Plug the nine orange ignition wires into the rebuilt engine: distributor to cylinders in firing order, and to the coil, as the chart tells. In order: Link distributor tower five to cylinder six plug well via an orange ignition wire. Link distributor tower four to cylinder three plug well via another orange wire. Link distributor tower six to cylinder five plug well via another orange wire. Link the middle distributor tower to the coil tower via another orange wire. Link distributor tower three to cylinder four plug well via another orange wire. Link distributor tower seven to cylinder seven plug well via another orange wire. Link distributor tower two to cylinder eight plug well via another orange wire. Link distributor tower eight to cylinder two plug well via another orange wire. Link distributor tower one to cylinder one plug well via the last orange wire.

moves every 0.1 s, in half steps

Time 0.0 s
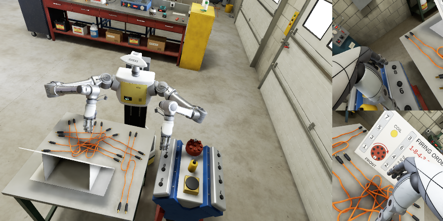C542 R407759482500600500497500400104t509490633i525612635m507613635r489613631e328734532 L527750454499600500503500600104t509510633i525388635m507387635r489387631e592745521

R501498502 L501498502
R501494502 L501494502
R501486502e501490498 L499486502e497490497
R501474502e499478498 L499474502e499478496
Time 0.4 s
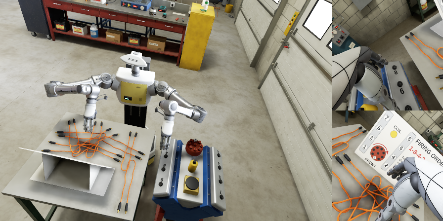C542 R407758482500600500497500400104t509490633i525612635m507613635r489613631e328733532 L526749454499600500503500600104t509510633i525388635m507387635r489387631e592744521

R501462502e499466498 L499462504e498464499
R499454504e501458498 L501452504e498458499
R499444504e501450498 L501444502e497450497
R501438502e503448497 L501440502e495448495
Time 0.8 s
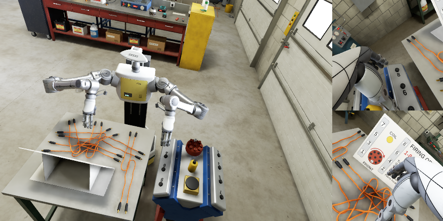C542 R407747482500600500497500400104t509490633i525612635m507613635r489613631e328724532 L526738454499600500503500600104t509510633i525388635m507387635r489387631e592735521

R500450500e503458497 L501452502e497458497
R501466502e501470498 L501464502e497470497
R501468502e499472498 L501466502e497470497
R501464502e501466498 L499462502e498466499
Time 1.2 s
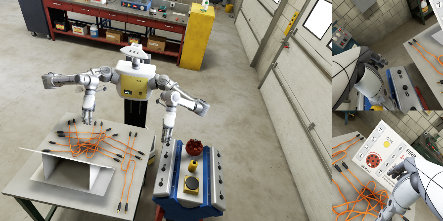C542 R407739482500600500497500400104t509490633i525612635m507613635r489613631e329716532 L527730454499600500503500600104t509510633i525388635m507387635r489387631e592727521

R499462504e501464498 L499462504e498464499
R499458504e499462498 L501460504e498462499
R501452502e501458498 L501454502e498456499
R501456502e501460498 L501456502e497460497
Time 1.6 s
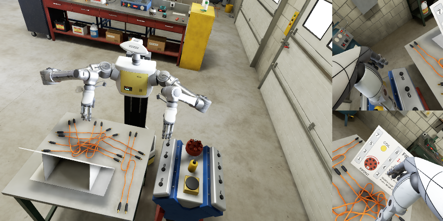C542 R407730482500600500497500400104t509490633i525612635m507613635r489613631e329707532 L527722454500600500503500600104t509510633i525388635m507387635r489387631e592718521

R501456502e501460498 L501456502e497460497
R501458502e501462498 L499456502e497460497
R501460502e499466498 L499460502e497462497
R499462502e501466498 L501462504e498466499
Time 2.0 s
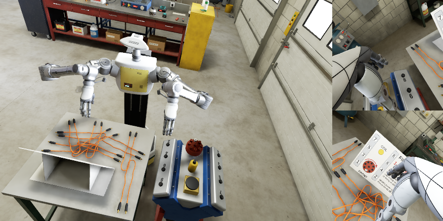C542 R407722482500600500497500400104t509490633i525612635m507613635r489613631e329699532 L526713454500600500503500600104t509510633i525388635m507387635r489387631e592710521

R499460502e499462498 L501458504e498462499
R501462504e501462498 L501460502e498462501
R501470504e500466500 L499470502e500468500
R501480502e500480500 L499482502e498482501
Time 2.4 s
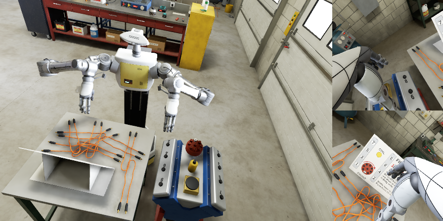C542 R407716482500600500497500400104t509490633i525612635m507613635r489613631e328691532 L526707454499600500503500600104t509510633i525388635m507387635r489387631e592702521

hold
L501496502
hold
hold
hold
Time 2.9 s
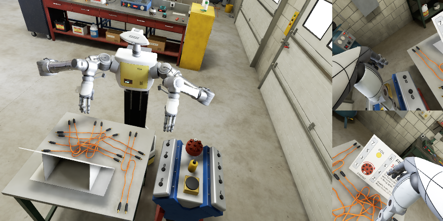C542 R407715482500600500497500400104t509490633i525612635m507613635r489613631e328690532 L526706454499600500503500600104t509510633i525388635m507387635r489387631e592701521

Lm500501500
Li498500500m499513501r500507501
Li495500500m498546486r499535497
Li493500500m499557464r499565471
Li494500500m501547451r500558448
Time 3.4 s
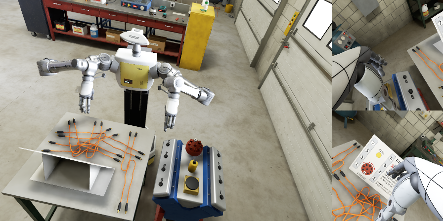C542 R407715482500600500497500400104t509490633i525612635m507613635r489613631e328690532 L526706454499600500503500600084t509510633i520388635m505432621r489425626e592701521

Li496500500m502521463r500531446
Lm501506483r501507472
Lm501502492r501501492
Lm500501495r501500496
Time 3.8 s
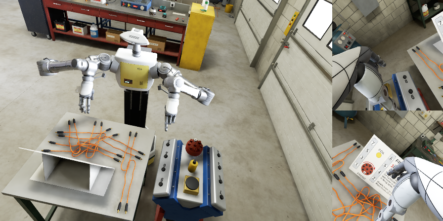C542 R407715482500600500497500400104t509490633i525612635m507613635r489613631e328690532 L526706454499600500503500600073t509510633i516389635m507453584r489457576e592701521

Rm500499500
Ri498500500m499487501r500493501
Ri495500500m498454486r499465497
Ri493500499m499442464r500435471
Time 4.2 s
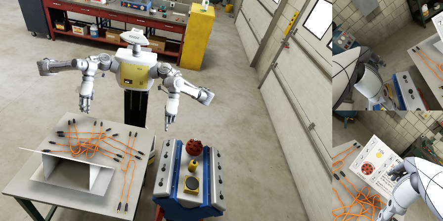C542 R407715482500600500497500400097t509490633i523612635m505594635r488601632e328690532 L526706454499600500503500600073t509510633i516390635m507453581r489456572e592701521

Ri494500499m501452451r500442448
Rm502479463r503469446
Rm501494483r501494467
Rm501498493
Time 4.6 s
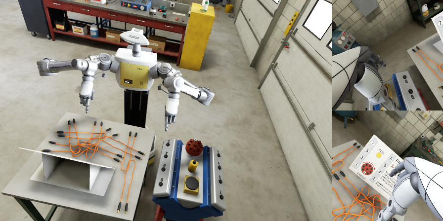C542 R407715482500600500497500400074t509490633i517612634m507547585r489544575e328690532 L526706454499600500503500600073t509510633i516390635m507453581r489456572e592701521

Rm500500495
hold
R505500505499500498500
R521506509502498491500
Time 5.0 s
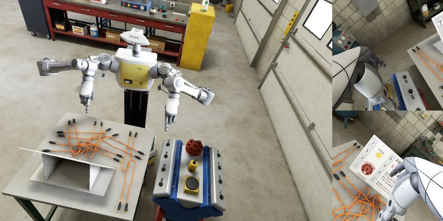C542 R407715482500600500497500400074t509490633i517612634m507547581r489544571e328690532 L526706454499600500503500600073t509510633i516390635m507453581r489456572e592701521

R546512517507498480500e504508491
R574518528516498465500e509512485
R602520544524498450500e515516479
R626518562535502437500e515524478
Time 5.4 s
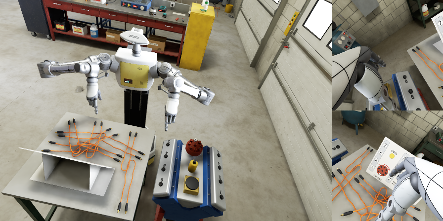C542 R419718487518598508499509400074t509490633i517612634m507547581r489544571e330692529 L526706454499600500503500600073t509510633i516390635m507453581r489456572e593700521

R643506581547506428500e518524475
R651488597564512419500e523530471
R649462606583520414500e525540469
R641438604604528415500e529544468
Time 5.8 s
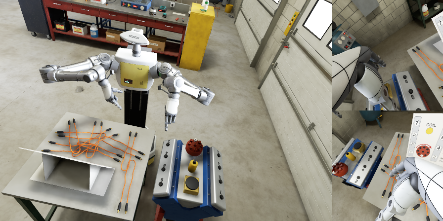C542 R455715508569559542508551415074t509490633i517612634m507547581r489544571e336696523 L527706454499600500503500600073t509510633i516390635m507453581r489456572e593700521

R625420590624532420500e531548469
R607406563640538428500e532546471
R589404531654540439500e536548472
R573420495663540451500e538556472
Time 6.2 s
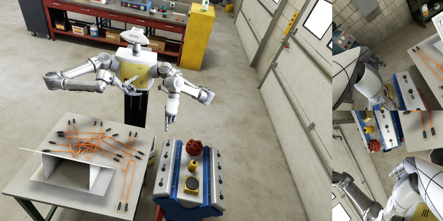C542 R479694522590476535531594487074t509490633i517612634m507547581r489544571e343703516 L527706454499600500503500600073t509510633i516390635m507453581r489456572e593700521

R559446464668538463500e539558473
R551478441669536473500e541558475
R543514429665536482500
R538548430656534488500
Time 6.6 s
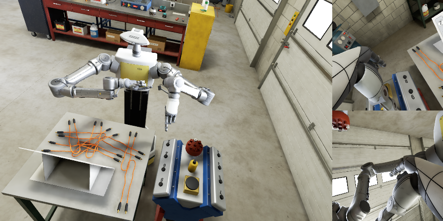C542 R491687508584460463553548570074t509490633i517612634m507547581r489544571e351712511 L527706454499600500503500600073t509510633i516390635m507453581r489456572e592701521

R534572440643532494500
R527588454628530498500e532536488
R521592470610528502500e529528491
R514584482590524504500e523524494
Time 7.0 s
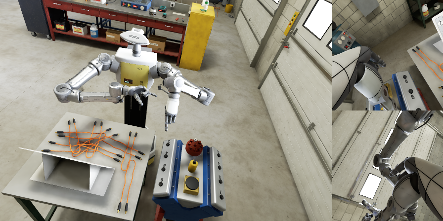C542 R497706496572513431569478568074t509490633i517612634m507547581r489544571e359719508 L527706454499600500503500600073t509510633i516390635m507453581r489456572e593700521

R508572492569520505500
R503554497549516506500
R501532502528510503500
R501512502511504501500
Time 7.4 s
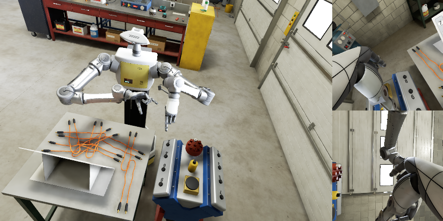C542 R498719494563540434577459549074t509490633i517612634m507547581r489544571e362723507 L527706454499600500503500600073t509510633i516390635m507453581r489456572e593700521

R499502502
hold
R497498503500500500500
hold
hold
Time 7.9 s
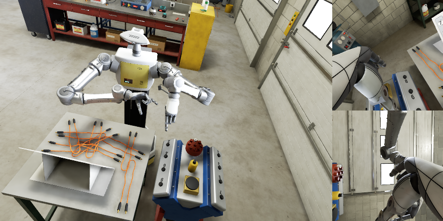C542 R498720494563542434577458547074t509490633i517612634m507547581r489544571e362723507 L527706454499600500503500600073t509510633i516390635m507453581r489456572e593700521

R497496505
hold
R497496505
hold
hold
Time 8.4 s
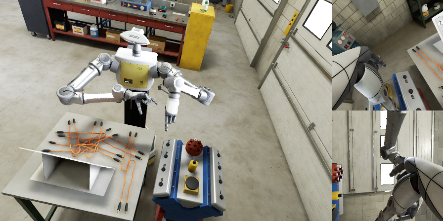C542 R498719495563542434577458547074t509490633i517612634m507547581r489544571e362722507 L527706454499600500503500600073t509510633i516390635m507453581r489456572e593700521

hold
hold
R498498501504502501500t500503501i499495502 L501500502500506500500t501497500i500501500
R499498496511506501500t501506501i499490502 L504500499500512500500t501494501i500504501
R501496489519512501500t502509500i500487501 L509504496500520500500t502491500i500507500
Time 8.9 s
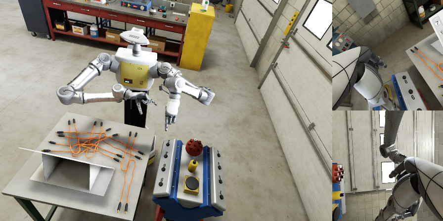C542 R498720494561544435578457544069t509493634i516608635m507547581r489544571e362721507 L527707454499600500507500600067t509507633i516394636m507453581r489456572e593701522

R502494483527516501500t502511500i500488500 L513506493500528500500t502490500i500507499
R501494479532518502500t501510500i500491500 L516508492500534500500t502489500i500506499
R501494479532520502500t502510500i500491500 L516508492500536500500t502490500i500507499
R501494479532522502500t502510500i500490500 L516510492501538502500t502489500i500508500
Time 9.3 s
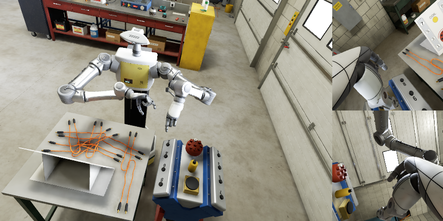C542 R498720489551561439584450521046t511507634i516591636m507547581r489544571e365717504 L531709451500600501533499595048t512493634i516404635m507453581r489456572e596703525

R501494479532522502500t502510500i500490500 L514508490501538502500t502489500i500510500
R501494479531522500500t502510500i500490500 L516508490502536499500t502489500i500510500
R501494479531524500500t502510500i500490500e521472486 L514508490502536499500t502490501i500511500
R501494479531524500500t501509500i500489499 L514510490500536500500t502491501i500511500
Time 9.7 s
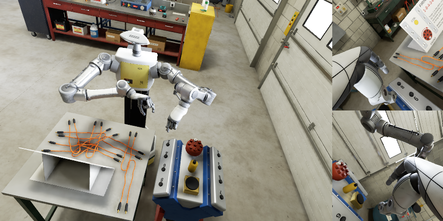C542 R498719484541575448586449495028t513519634i516579636m507547580r489544571e369712501 L535711449500600502557498582028t514480634i517417635m507453581r489456572e597704527

R501494479529524501500t501507500i500494499 L516508492500538500500t501493500i500511500
R501494479529524501500t501507500i500495500 L516508492500538500500t501493500i500505500
R501496479529526501500t499501500i500495500m500500499 L514508492502536499500t500499500i499505500
R500494477527526499500t500512497i502483496m500500497r500500497 L514508490502536499500t500498500
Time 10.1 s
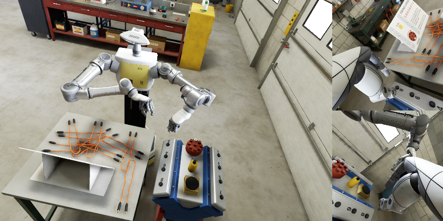C542 R499719480532585459583454469018t514525634i517572635m507547580r489544571e374707499 L538713447501600503577498564018t515473634i516425636m507454580r489456572e596706526

R500496477527528499500t500501500i500499500m500500501r501500500 L514508490502536499500t500497499i500506499r500500499
R499496480527528499500i500503500m500500501r500500501 L514508490500536500500t501485496i502515496m500500497r500500497
R498496478527528499500t500508499i500496499m500500499r500500499 L514508492500538500500t500499500i500502500m500499500r500500499
R501494479525528500500t500500501i499504501m499500500r500500501 L514508492502538499500t500493499i501506499m500499499r500500499
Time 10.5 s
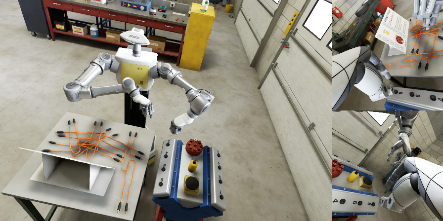C542 R499719475526592471574462445008t516532633i517566634m507547579r489544570e380704497 L542716444501600503591498541007t516466633i517433634m507453579r489456570e593706522

R500496477523530500500m500500501 L516508492502536499500t499507502i499492502m500500502r500500502
R500496477523530500500t499495501r500500501e529482492 L514508490502536499500m500500501
R500496477523530500500e529480492 L514508490500536500500e467494467
R498496478522530498500e529482492 L513508493499536498500e467492467
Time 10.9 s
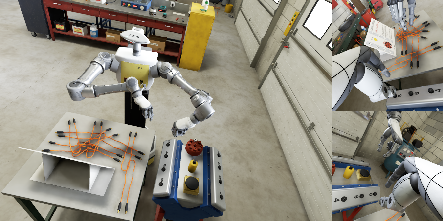C542 R499719470520596482560474425015t515529634i516572636m507547581r489544571e386699495 L546718442501600503599498516015t515471634i517428635m507453580r489456572e588705517

R499500480522532498500 L513508493501534498500e468486471
R498492478520532499500 L509500494501524498500e476476477
R499496480521532501500 L506502498502516499500e484482488
R501498479519532501500
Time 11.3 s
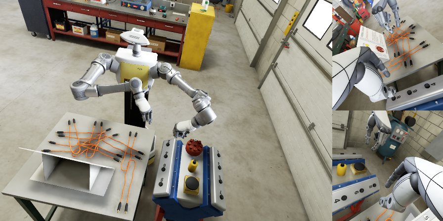C542 R499719465518598494541487410015t515529634i516572636m507547581r489544571e392697494 L548719440502600504600498499015t515471634i517428635m507453580r489456572e585702514

R501496479516534500500
R499498480516534500500
R497498480516532500500
R498498486513524501500
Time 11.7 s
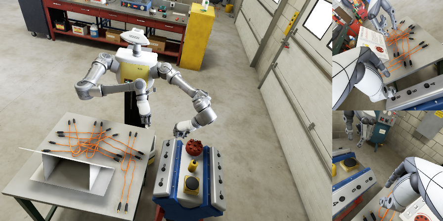C542 R500719461518598502519499402015t515529634i516572636m507547581r489544571e399694494 L548719440502600504600498499015t515471634i517428635m507453580r489456572e584701513

R498496492506516500500
R498496499
R497498503500502500500
R497498503
hold
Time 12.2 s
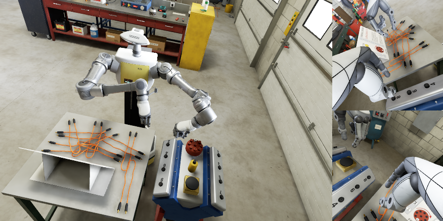C542 R500719460517598503514501401015t515529634i516572636m507547581r489544571e401694494 L548719440502600504600498500015t515471634i517428635m507453580r489456572e584701513

hold
hold
L497496505
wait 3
B499502497
